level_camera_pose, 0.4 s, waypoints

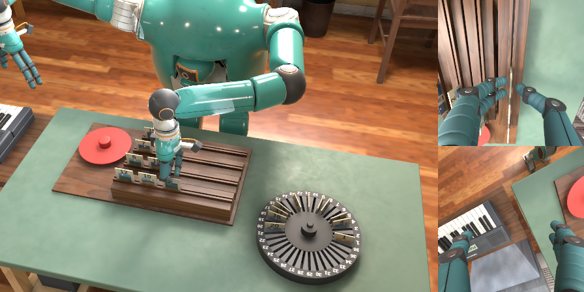R -587 847 1141, 0 100 0, 80 0 -60, 126, tips 0 -75 146, 12 74 147, -12 74 147. L -120 919 807, 0 100 -1, -23 -1 -97, 13, tips 0 16 145, 12 -14 147, -12 -14 147. Base. Camera 1039, 0 71 70, 100 0 0
R353712535500600500580500440126t500500500i500500500m500500500 L470730452500600499477499403013t500500500i500500500m500500500 B500500500

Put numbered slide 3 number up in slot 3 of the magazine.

L470732452499600499477499403001t500494500i500507500m500507500
